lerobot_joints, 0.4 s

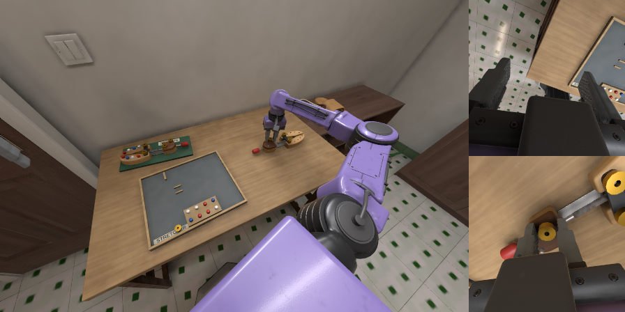R joints 103 86 71 86 -57 -101 69, 453 -563 60, 0 0 -100, -61 -79 0, 29. L joints 142 9 17 57 16 -106 43, 600 240 317, 0 0 -100, 0 -100 0, 94. Torso joints 644. Base. Head -39 49. Camera 111 -49 597, 51 -41 -75, -63 -78 0
{"right_j1.pos": 103.1, "right_j2.pos": 85.9, "right_j3.pos": 71.1, "right_j4.pos": 86.0, "right_j5.pos": -57.2, "right_j6.pos": -101.4, "right_j7.pos": 69.3, "right_grip.pos": 30, "left_j1.pos": 142.3, "left_j2.pos": 9.4, "left_j3.pos": 17.3, "left_j4.pos": 57.4, "left_j5.pos": 16.0, "left_j6.pos": -106.5, "left_j7.pos": 43.0, "left_grip.pos": 100, "t1.pos": 644.0, "forward.pos": 0.0, "left.pos": 0.0, "turn_left.pos": 0.0, "pan.pos": -39.0, "tilt.pos": 48.8}

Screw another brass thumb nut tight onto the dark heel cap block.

{"right_j1.pos": 103.8, "right_j2.pos": 85.8, "right_j3.pos": 70.5, "right_j4.pos": 85.8, "right_j5.pos": -56.9, "right_j6.pos": -101.6, "right_j7.pos": 5.7, "right_grip.pos": 30, "left_j1.pos": 142.3, "left_j2.pos": 9.4, "left_j3.pos": 17.3, "left_j4.pos": 57.4, "left_j5.pos": 16.0, "left_j6.pos": -106.5, "left_j7.pos": 43.0, "left_grip.pos": 100, "t1.pos": 644.0, "forward.pos": 0.0, "left.pos": 0.1, "turn_left.pos": 0.0, "pan.pos": -39.0, "tilt.pos": 48.8}
